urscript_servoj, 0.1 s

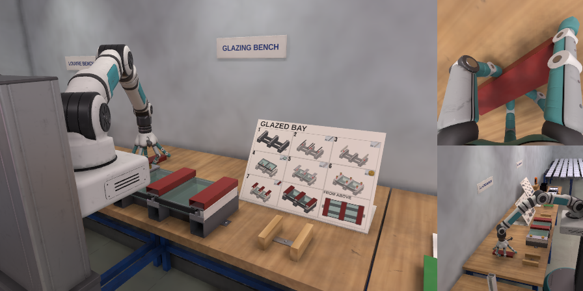R joints -34 64 65 0 51 -56, 617 383 12, 0 0 -100, -1 100 0, 56, tips 0 -36 140, 107 -35 134, 20 29 139, -20 29 139, -107 -35 134. Torso joints 753. Base. Camera -349 -650 512, 80 52 -30, 54 -84 -2
servoj([-0.6008, 1.1212, 1.1272, -0.0016, 0.8946, -0.9781])
rq_move(165)
set_thumb([0.000, -0.036, 0.140])
set_index([0.107, -0.035, 0.134])
set_middle([0.020, 0.029, 0.139])
set_ring([-0.020, 0.029, 0.139])
set_little([-0.107, -0.035, 0.134])
set_torso([0.753])
set_base([0.000, 0.000, 0.0000])

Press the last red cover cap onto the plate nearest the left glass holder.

servoj([-0.6004, 1.0760, 1.1456, -0.0012, 0.9204, -0.9788])
rq_move(190)
set_thumb([0.000, -0.024, 0.134])
set_index([0.101, -0.033, 0.139])
set_middle([0.015, 0.019, 0.134])
set_ring([-0.014, 0.019, 0.134])
set_little([-0.101, -0.033, 0.139])
set_base([0.000, 0.000, -0.0001])
